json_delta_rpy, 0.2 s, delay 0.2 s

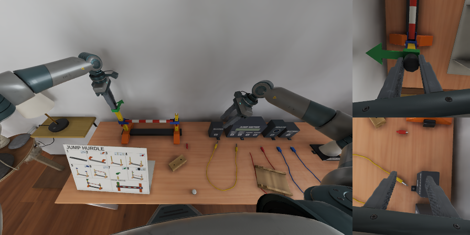R 540 -368 242, 9 37 -93, 97 -24 0, 61. L 720 287 304, 0 0 -100, -100 -4 0, 30. Base. Head -9 48. Camera 134 -13 790, 66 -10 -75, -15 -99 0

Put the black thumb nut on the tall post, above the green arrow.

{"left": {"rotation": {"roll": 0.0, "pitch": 0.0, "yaw": -21.9}, "grip": 0.16}}
